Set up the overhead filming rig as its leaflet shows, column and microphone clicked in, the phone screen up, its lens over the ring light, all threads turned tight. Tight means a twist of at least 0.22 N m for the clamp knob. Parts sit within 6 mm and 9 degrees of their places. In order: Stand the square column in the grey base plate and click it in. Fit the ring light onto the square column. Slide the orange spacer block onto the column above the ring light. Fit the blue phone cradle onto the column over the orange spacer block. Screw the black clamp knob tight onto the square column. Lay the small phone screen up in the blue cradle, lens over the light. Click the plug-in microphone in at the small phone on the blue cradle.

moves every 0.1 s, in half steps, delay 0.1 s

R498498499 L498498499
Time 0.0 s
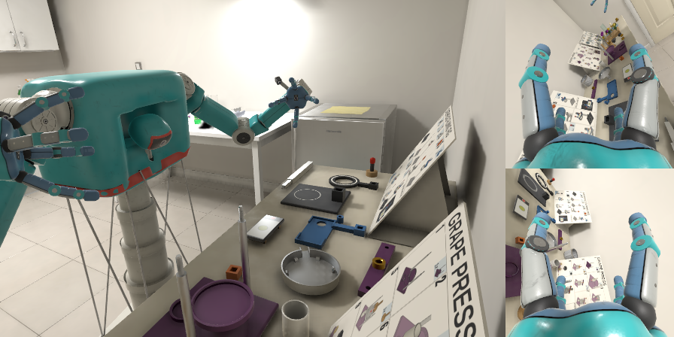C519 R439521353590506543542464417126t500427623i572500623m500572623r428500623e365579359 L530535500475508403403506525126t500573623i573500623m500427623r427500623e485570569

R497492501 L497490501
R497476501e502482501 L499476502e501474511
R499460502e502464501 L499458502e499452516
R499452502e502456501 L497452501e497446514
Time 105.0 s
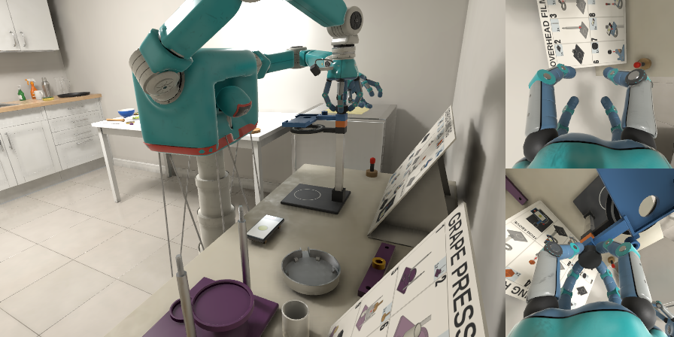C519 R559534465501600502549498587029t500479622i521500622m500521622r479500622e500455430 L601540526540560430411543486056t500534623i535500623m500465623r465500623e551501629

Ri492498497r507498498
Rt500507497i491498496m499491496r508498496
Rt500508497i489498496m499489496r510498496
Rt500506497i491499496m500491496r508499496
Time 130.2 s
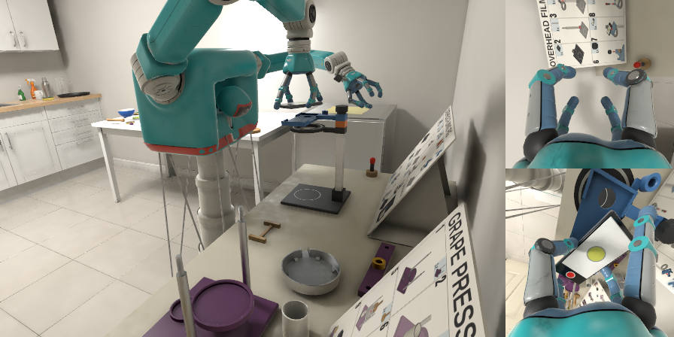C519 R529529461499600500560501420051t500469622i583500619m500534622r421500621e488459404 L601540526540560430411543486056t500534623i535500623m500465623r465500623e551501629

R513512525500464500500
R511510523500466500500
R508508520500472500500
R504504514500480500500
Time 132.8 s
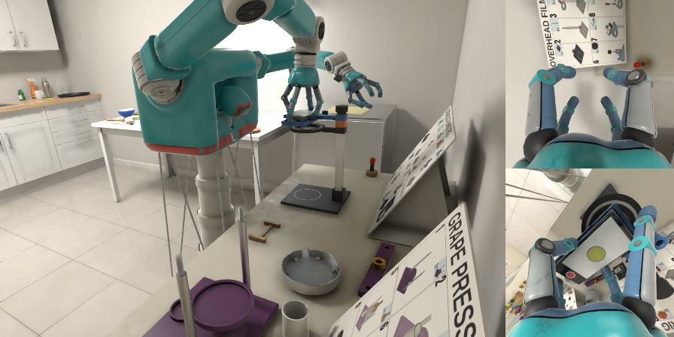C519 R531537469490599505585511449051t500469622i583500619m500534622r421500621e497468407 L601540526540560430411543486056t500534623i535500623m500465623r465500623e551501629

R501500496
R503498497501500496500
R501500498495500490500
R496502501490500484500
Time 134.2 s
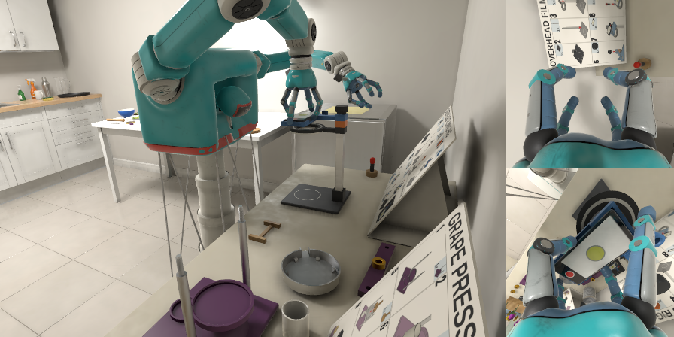C519 R532539468501600504586501448055t500466623i582500619m500534622r421500621e496467406 L601540526540560430411543486056t500534623i535500623m500465623r465500623e551501629

Rt500493500i504500497m500509501r495500497
Rt500492500i509500494m500510501r490500494
Ri511500492m500507501r487500491
Ri509500493m500502500r488500491
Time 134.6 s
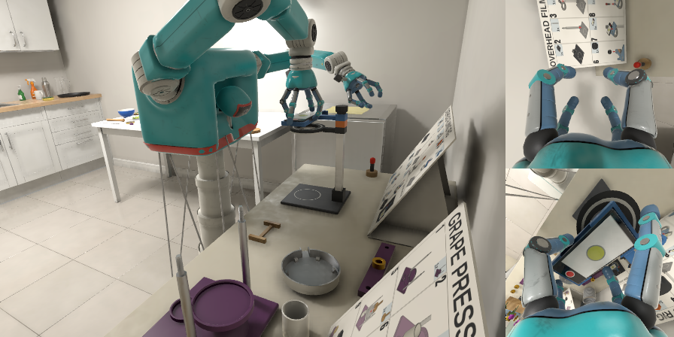C519 R532539468501600504586502449064t500462623i584500618m500539623r419500620e496467406 L601540526540560430411543486056t500534623i535500623m500465623r465500623e551501629

hold
R497494501i503500497
R497486501r495500496
R498474499i504500496r495500496
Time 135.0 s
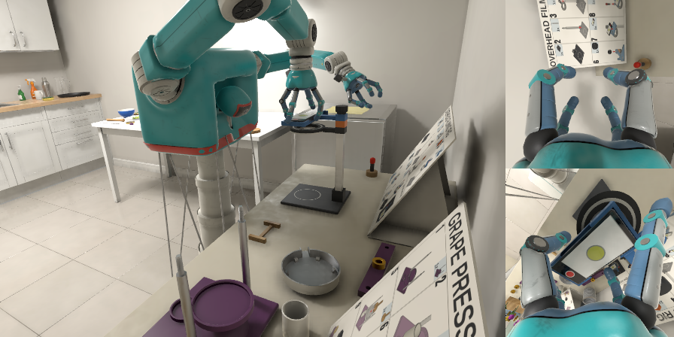C519 R532539468500600504586502449072t500457623i592500612m500543623r409500613e496467406 L601540526540560430411543486056t500534623i535500623m500465623r465500623e551501629

R500462500r497500497
R499462502r497500498
R497470501r498500498
R497482501
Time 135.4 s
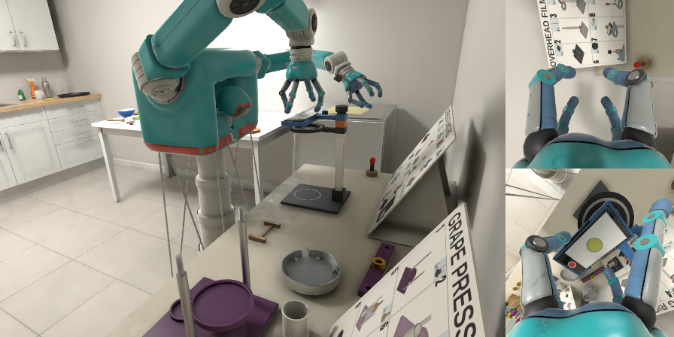C519 R532533468501600504586502448072t500457623i592500612m500543623r406500610e494465406 L601540526540560430411543486056t500534623i535500623m500465623r465500623e551501629

R497490501
hold
hold
hold
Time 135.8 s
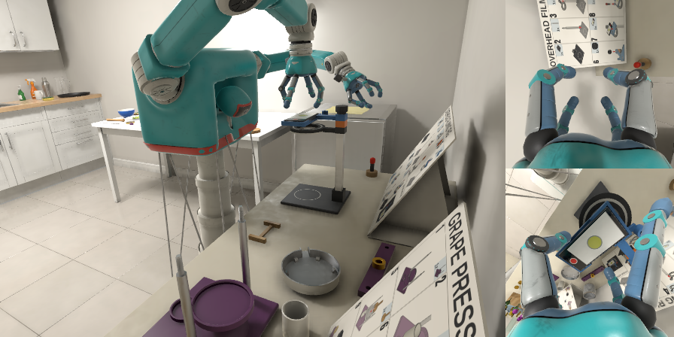C519 R531530468500600504586502449072t500457623i592500612m500543623r404500608e493464406 L601540526540560430411543486056t500534623i535500623m500465623r465500623e551501629

Rt500499501i503500497m500501501r501500501
Rt500491502i498500501m500509502r507500505
Rt500484503i489500507m500519502r515500511
Rt500476500i484500509m500526500r521500513
Rt500478498i485500507m500522498r518500510
Rr512500506
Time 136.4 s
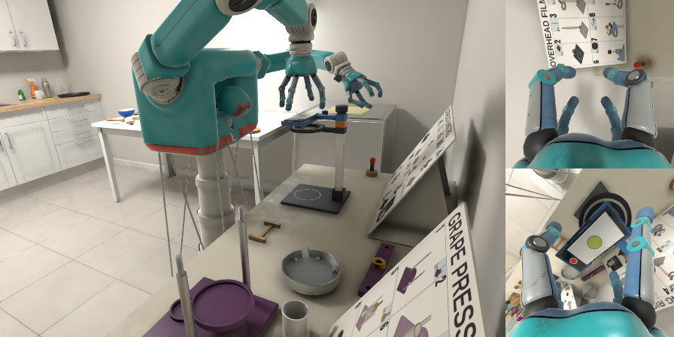C519 R531530468501600504586502449112t500438625i578500622m500563625r419500619e493464406 L601540526540560430411543486056t500534623i535500623m500465623r465500623e551501629

hold
hold
hold
Ri501500500m500501500
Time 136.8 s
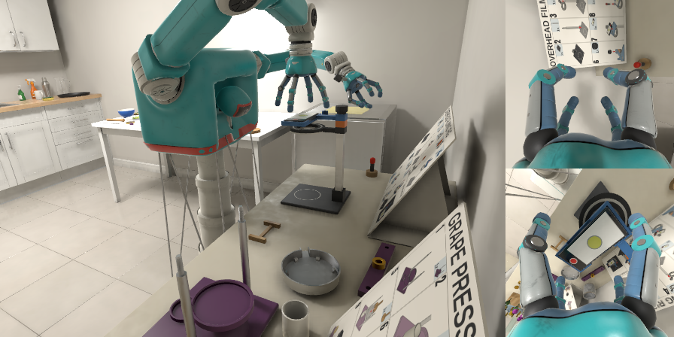C519 R531530468500600504586502449126t500427623i572500623m500572623r427500623e493464406 L601540526540560430411543486056t500534623i535500623m500465623r465500623e551501629

R498494499 L497502501501500498500t500492500i492500500m500508500r507500500
R499488497499500497500e493490502 L497512503502500494500t500489500i488500500m500512500r511500500
R499482489500500494500e485486495 L496528507504500487500r511500500
R502480475501502490500 L494544511509498480500t500496499i494500498m500506498r506500499
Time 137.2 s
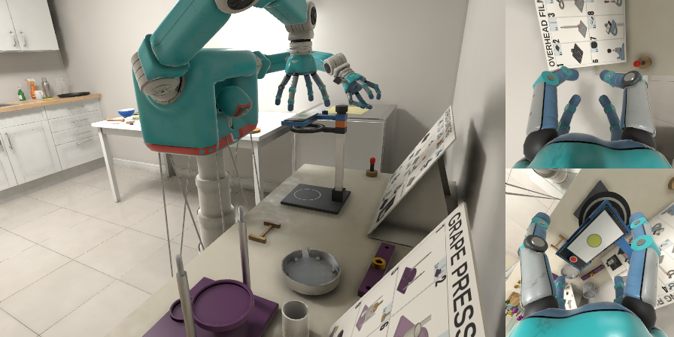C519 R532529468502600504586500449126t500427623i573500623m500573623r427500623e493463406 L600542526542559431412546486041t500526623i528500623m500472623r471500623e551502629

R502482454499504485500 L496556507512498477500t500486494i479500491m500521491r521500492
R504484436499504477500 L501566498515500475500t500498499i497500499m500503499r503500499
R507490420499506470500 L509568486521502482500t500488495i483500492m500517492r517500492
R507496410499506466500 L516560470525502494500t500506503i507500504m500493504r494500504
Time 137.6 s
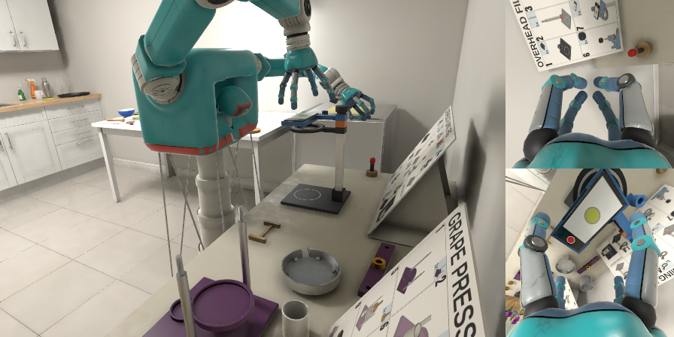C519 R533526457516599504584488446126t500427623i573500623m500573623r427500623e485461399 L600556527551558437421561492019t500518620i515500619m500485619r484500619e551510629

R505498403497506463500e413512438 L521552461528502505500t500505503i508500504m500492504r493500504
R503496402495504465500 L520540460531504514500
R500494403493502464500 L513532468532506519500e544488432
R498494405493502464500 L504524480530506523500i502500501m500498501e537478440
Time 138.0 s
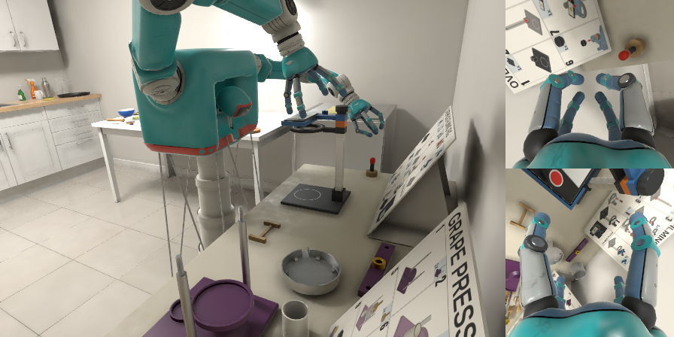C519 R535525436542591500575465444126t500427623i573500623m500573623r427500623e466464385 L605567519546573450418557507030t500522623i521500623m500479623r479500623e560517617

R496494404490502465500 L499520491530506525500
R497494402490500467500 L496520494530506525500
R495492401489498469500 L495518496530504525500
R492494398487498468500 L495520496530504525500
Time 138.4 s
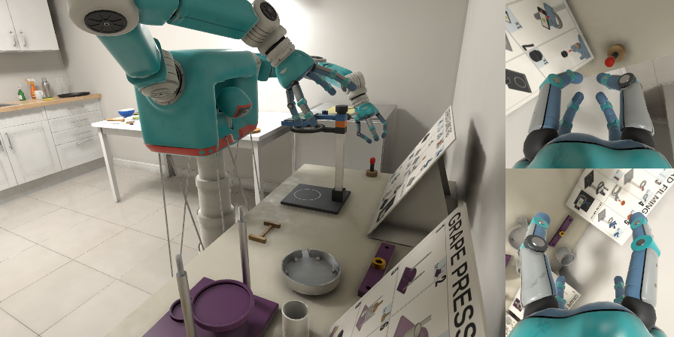C519 R535524417562579496565446446126t500427623i573500623m500573623r427500623e446472376 L605573517532587464411541521032t500523623i523500623m500477623r477500623e567513605

R492494403488496473500e415522495 L495520496530506525500
R492494415489496477500 L495522496529506527500
R495492437491498482500 L497520497526504523500
R495498456496498488500 L497518497525504521500
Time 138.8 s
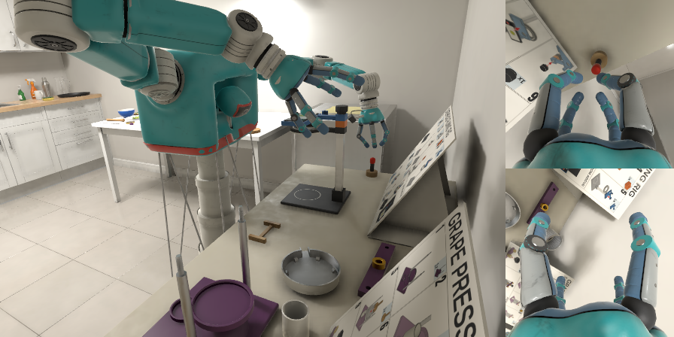C519 R535523397577564491553429453126t500427623i573500623m500573623r427500623e427477375 L604578517514598484407518531032t500523623i523500623m500477623r477500623e571512592

R498496474498498493500 L497512497520504515500
R497496489499500497500 L497506497513502511500
L497502501507500504500
L499500502
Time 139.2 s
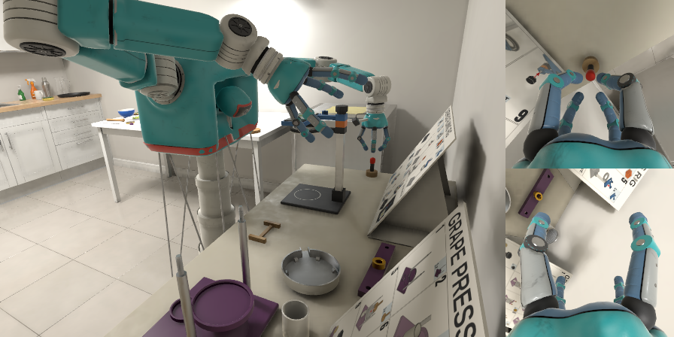C519 R534523390580559490549425455126t500427623i573500623m500573623r427500623e423479375 L603581516501600499406501534032t500523623i523500623m500477623r477500623e572514581

L498498499500500500500
hold
hold
hold
L501506503
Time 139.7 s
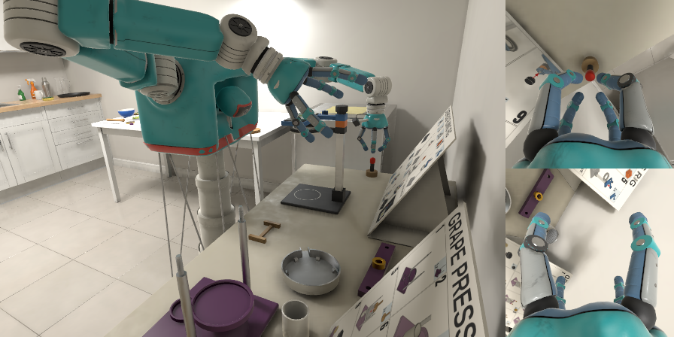C519 R534523390580559490549425455126t500427623i573500623m500573623r427500623e423479375 L603582517501600500406501534032t500523623i523500623m500477623r477500623e572514581

L501516503
L501526503
L501534503502502501500
L501536503
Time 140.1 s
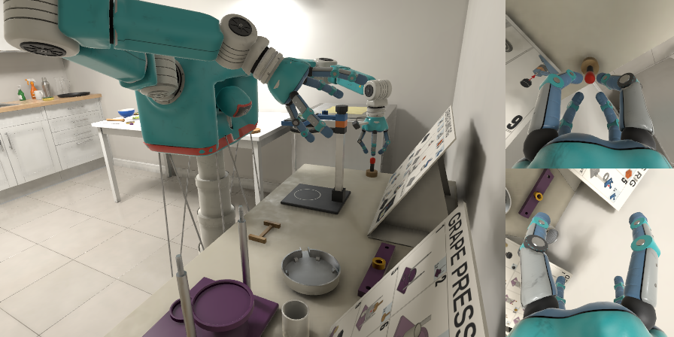C519 R534523390580559490549425455126t500427623i573500623m500573623r427500623e423479375 L603585517501600500406501535032t500523623i523500623m500477623r477500623e572516580

L501530503500500500500
L499522502
L500514500
hold
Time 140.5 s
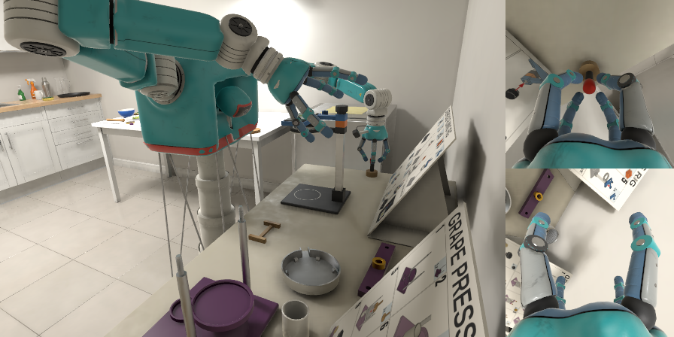C519 R534523390580559490549425455126t500427623i573500623m500573623r427500623e423479375 L604592517500600500406500535032t500523623i523500623m500477623r477500623e571519579

hold
L497496501t500496500i495500500m500505500r504500500
Lt500495500r505500500
Lt500495500i494500500m500506500r505500500
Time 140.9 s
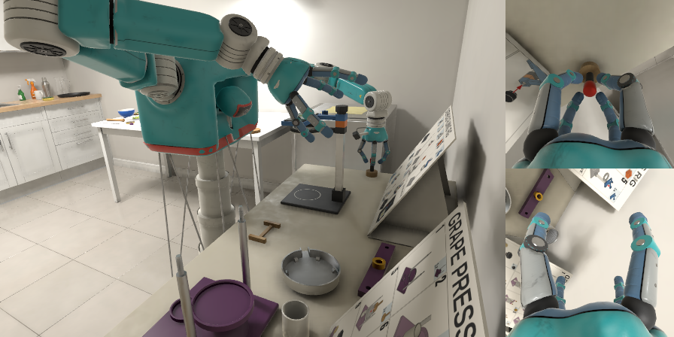C519 R534523390580559490549425455126t500427623i573500623m500573623r427500623e423479375 L604593517500600500406500535031t500522623i522500623m500478623r478500623e571520579

Lt500495500i494500500m500506500r506500500
Lt500495500i494500500m500506500r505500500
Lt500495500i494500500m500506500r506500500
Lt500495500i494500500m500506500r506500500
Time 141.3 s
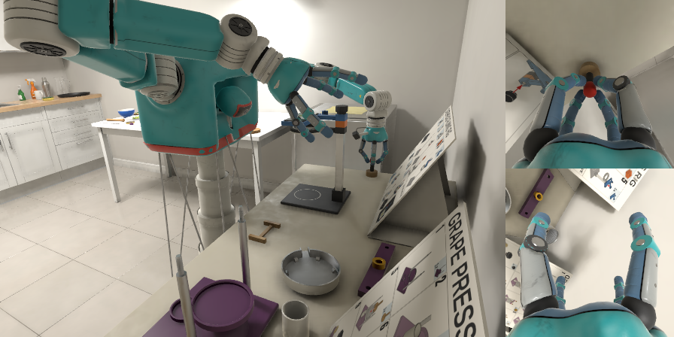C519 R534523390580559490549425455126t500427623i573500623m500573623r427500623e423479375 L604593517500600500406500535018t500516623i515500624m500485624r484500624e571520579

Lt500494497i490500495m500510495r509500496
Lt500482488i473500481m500527481r526500482
Lt500472478i461500464m500539464r538500465
Lt500470475i459500459m500541459r540500460
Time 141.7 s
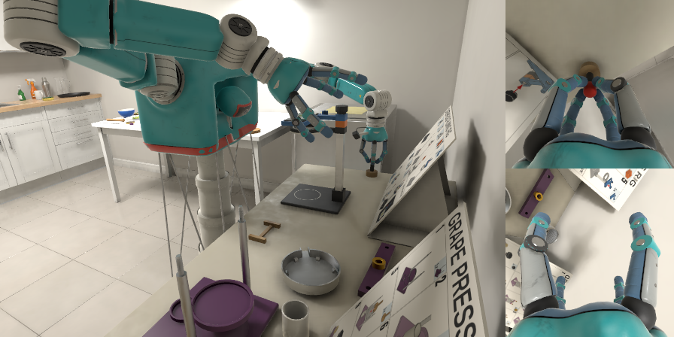C519 R534523390580559490549425455126t500427623i573500623m500573623r427500623e423479375 L604593517500600500406500535013t500514623i513500624m500487624r486500624e571520579

Lt500472478i462500464m500538464r537500465
Lt500478485i467500474m500533474r531500475
Lt500479486i468500475m500532475r530500477
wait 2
L498492499
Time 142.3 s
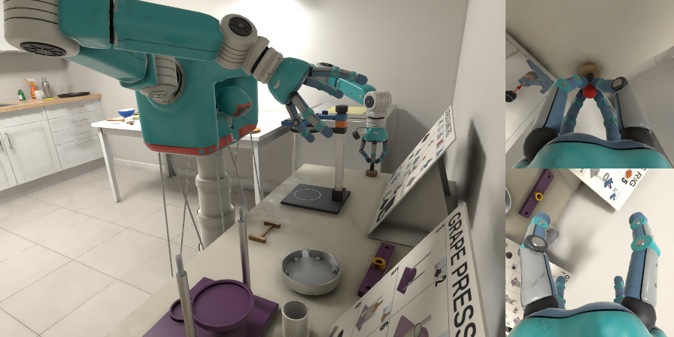C519 R534523390580559490549425455126t500427623i573500623m500573623r427500623e423479375 L604593517500600500406500535012t500513622i513500623m500487623r487500623e571520579

L498486499
L499476502
L497466501
L492456497
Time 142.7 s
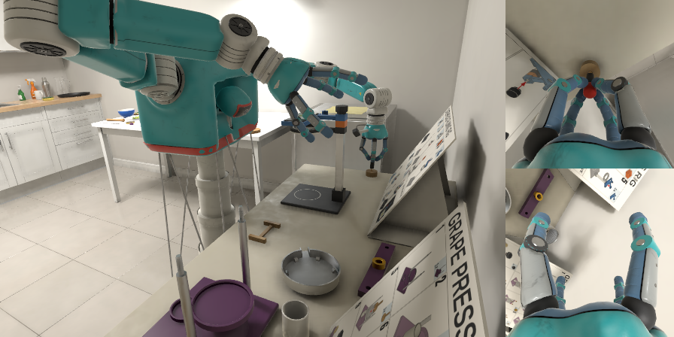C519 R534523390580559490549425455126t500427623i573500623m500573623r427500623e423479375 L604590517500600500406500535012t500513622i513500623m500487623r487500623e571519579

L485446493497500501500
L475434485
L463424479497500501500
L453420472496500501500
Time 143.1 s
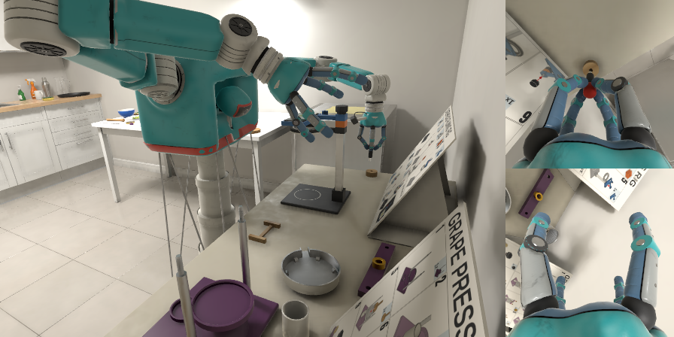C519 R534523390580559490549425455126t500427623i573500623m500573623r427500623e423479375 L600578515500600499406500535012t500513622i513500623m500487623r487500623e572513581

L445414469495498503500
L441412468495498503500
L440412465495500503500
L440412465495500503500
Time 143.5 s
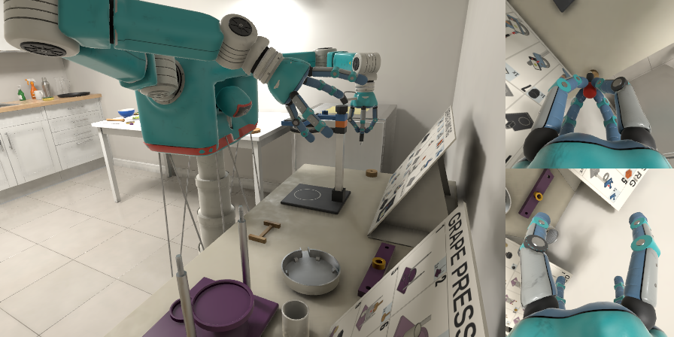C519 R534523390580559490549425455126t500427623i573500623m500573623r427500623e423479375 L588560508499600495406500534012t500513622i513500623m500487623r487500623e572505581

L440412465495500503500
L438414465
L437416462
L435418460
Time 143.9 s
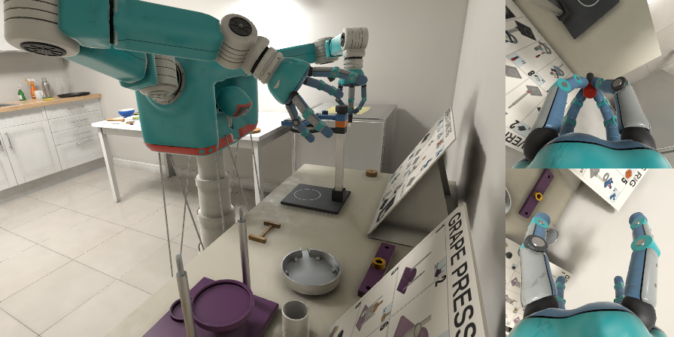C519 R534523390580559490549425455126t500427623i573500623m500573623r427500623e423479375 L575541500497600492406500534012t500513622i513500623m500487623r487500623e572496577

L434424459502500501500
L433430455504502499500
L435440449507502498500
L441456449507502498500
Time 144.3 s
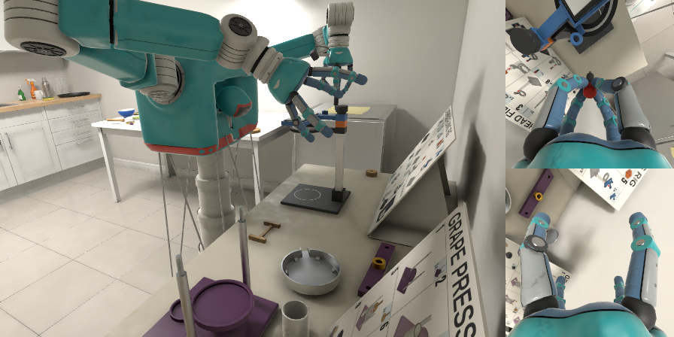C519 R534523390580559490549425455126t500427623i573500623m500573623r427500623e423479375 L561526490498600495406500535012t500513622i513500623m500487623r487500623e570487566

L450472454507502498500
L465486465505500497500
L476496477505500497500
L487500487
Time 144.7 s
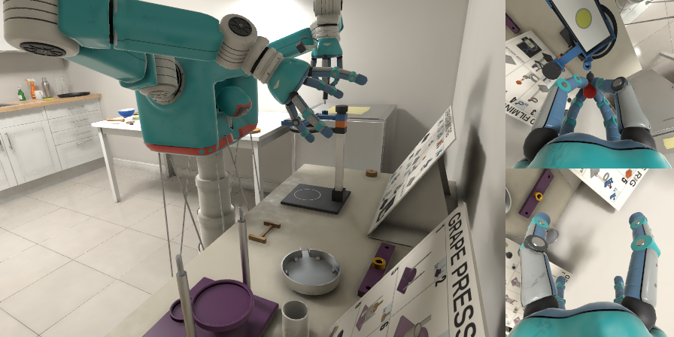C519 R534523390580559490549425455126t500427623i573500623m500573623r427500623e423479375 L552521481500600499406500535012t500513622i513500623m500487623r487500623e566481552

hold
hold
hold
hold
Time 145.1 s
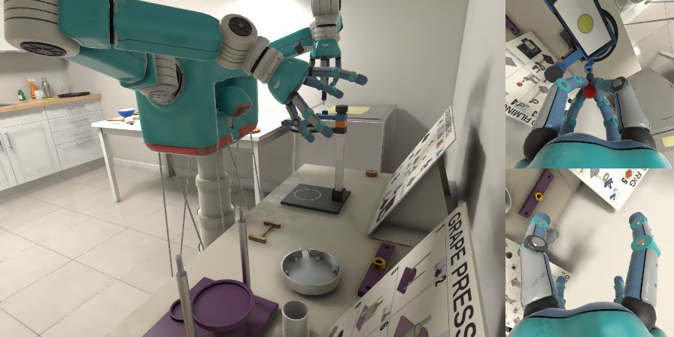C519 R534523390580559490549425455126t500427623i573500623m500573623r427500623e423479375 L551521480500600500406500535012t500513622i513500623m500487623r487500623e565481549

L499498502499500497500
L500500500
L500506500499500496500
L500510500497502495500
L500514500
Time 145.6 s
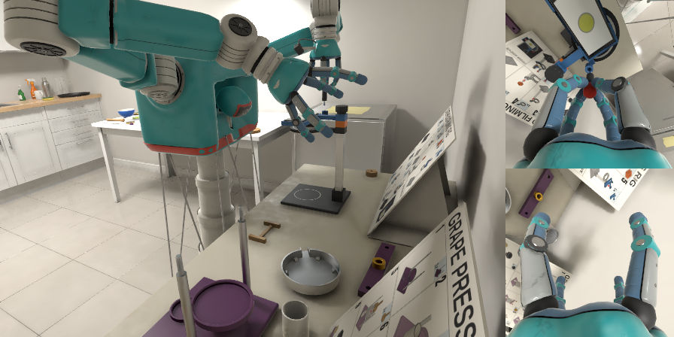C519 R534523390580559490549425455126t500427623i573500623m500573623r427500623e423479375 L551522480502600500406502535012t500513622i513500623m500487623r487500623e565481550

L500518500499500497500
L500520500
L498518499
L497518501
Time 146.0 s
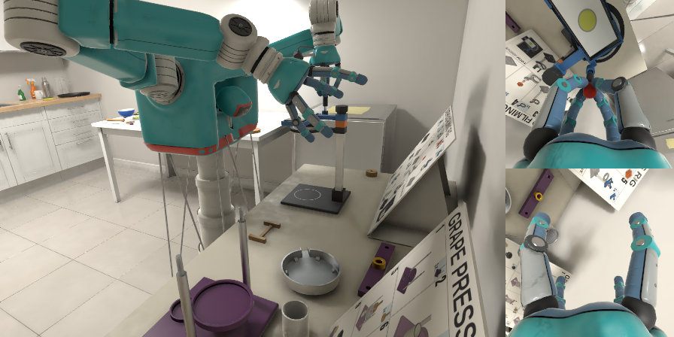C519 R534523390580559490549425455126t500427623i573500623m500573623r427500623e423479375 L552526480504600498407504536012t500513622i513500623m500487623r487500623e566483550

L497520501
L500520500
R499498502 L500524500t500478485i466500472m501534472r532500475
L500526500t500474481i464500468m500536468r535500469
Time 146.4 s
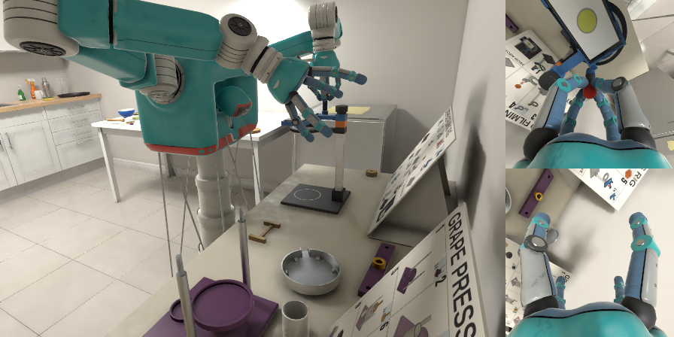C519 R534522390580559490549425455126t500427623i573500623m500573623r427500623e423479375 L551529480505600498407505536012t500513622i512500623m500487623r487500622e566485550

L502528501t500472478i461500463m500539463r538500465
Lt500471477i460500461m500540461r539500463
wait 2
L501522503
L501516503
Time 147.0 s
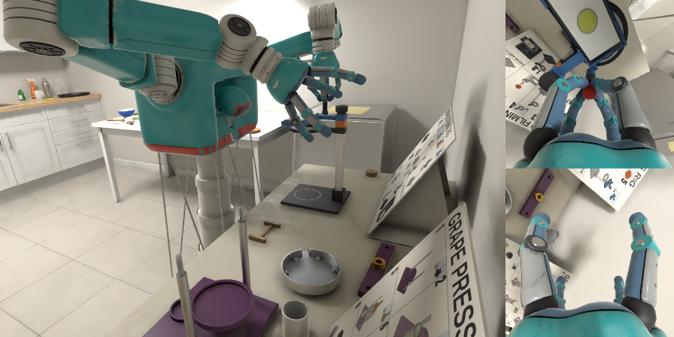C519 R534523390580559490549425455126t500427623i573500623m500573623r427500623e423479375 L551530480505600497407505536011t500512622i512500623m500488623r487500622e567485550

L499506502
L499498502
L499494502
L499490502
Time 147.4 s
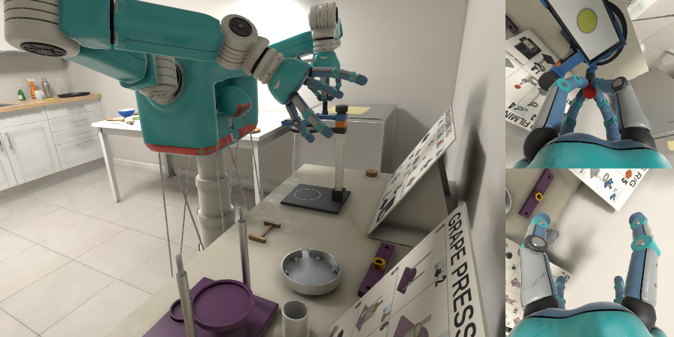C519 R534523390580559490549425455126t500427623i573500623m500573623r427500623e423479375 L552529480504600498407504536011t500512622i512500623m500488623r487500622e566485550

Lt500474480i463500466m500537466r536500468
L499490502t500471477i460500461m500540461r539500463
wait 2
L497494501
L497496501t500477484i467500473m500533473r532500474
L499498502t500492495i487500493m500513493r513500493
Lt500501500i501500500m500499500r499500500
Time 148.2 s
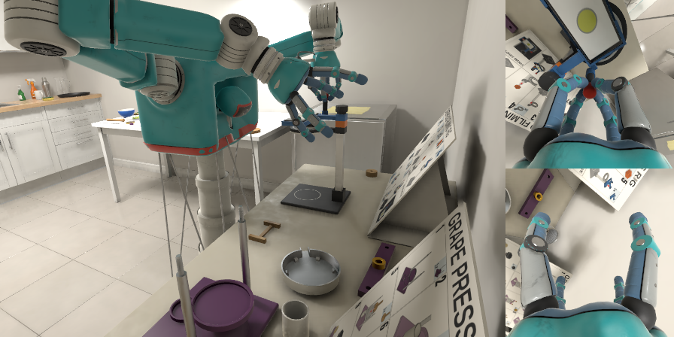C519 R534523390580559490549425455126t500427623i573500623m500573623r427500623e423479375 L552529479504600498407504536011t500512622i512500623m500488623r487500622e566485550

Lt500502500i502500500m500498500r498500500
Lt500503500i503500500m500497500r497500500
Lt500503500i503500500m500497500r497500500
Lt500509500i509500499m500491499r492500500
Lm500492500
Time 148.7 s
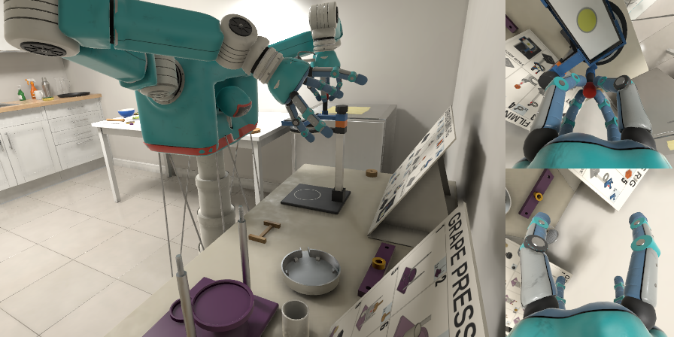C519 R534523390580559490549425455126t500427623i573500623m500573623r427500623e423479375 L552529480504600498407504536019t500517622i516500623m500484623r484500623e566485550

Lt500505501i506500500
hold
hold
hold
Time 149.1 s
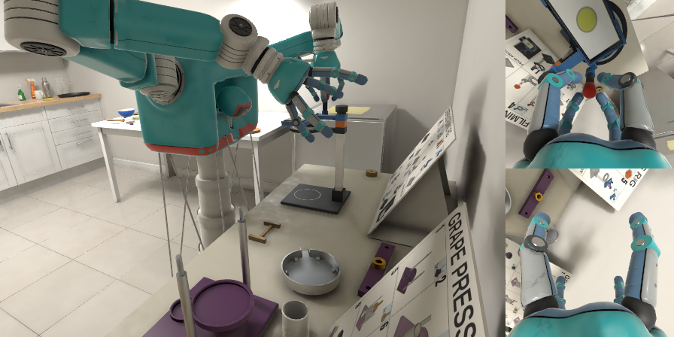C519 R534523390580559490549425455126t500427623i573500623m500573623r427500623e423479375 L552529480504600498407504536034t500523623i524500623m500476623r477500623e566485550

hold
L497488501
L497480501
L497468501498500499500
L497458503495500496500t500504500i504500500m500496500r496500501
L496448507490502491500t500513500i512500500m500488500r487500501
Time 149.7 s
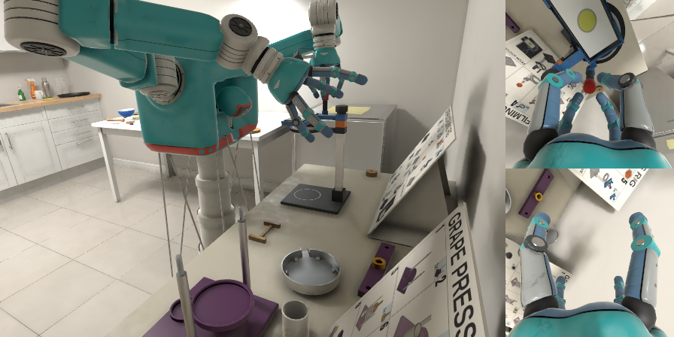C519 R534523390580559490549425455126t500427623i573500623m500573623r427500623e423479375 L552526480504600498407505536034t500523623i524500623m500476623r477500623e566483550

L492446510485504487500t500520500i520500500m500480500r479500501
L489450513480504483500r482500500
L489456515475502479500e500470544
L491458516472502478500
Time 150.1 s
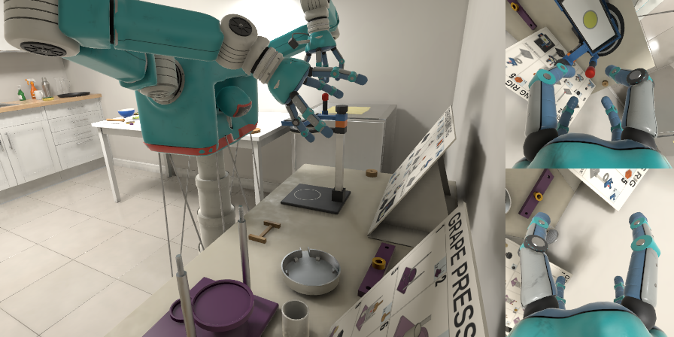C519 R534523390580559490549425455126t500427623i573500623m500573623r427500623e423479375 L551515481513598487409517537066t500540624i539500623m500461623r461500624e566477555

L491460516470502477500
L489464515467502479500
L489466515466500480500
L491466516466500480500
